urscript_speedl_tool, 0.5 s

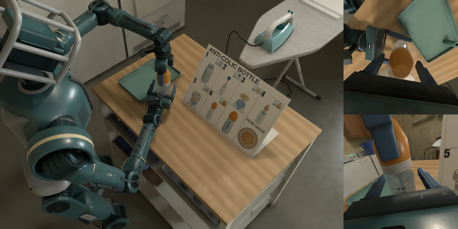R -39 1091 1002, 23 0 97, 97 1 -23, 88. L -41 1019 993, -1 100 1, 16 -1 99, 84. Base. Camera 1185, 0 80 61, 100 0 0

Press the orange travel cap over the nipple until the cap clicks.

speedl(in_tool([0.000, 0.002, -0.109, 0.00, 0.00, 0.00]), a=5) # right
rq_move(51) # right
speedl(in_tool([0.001, -0.001, -0.107, 0.00, 0.00, 0.00]), a=5) # left
rq_move(60) # left
set_base([0.000, 0.000, 0.000])
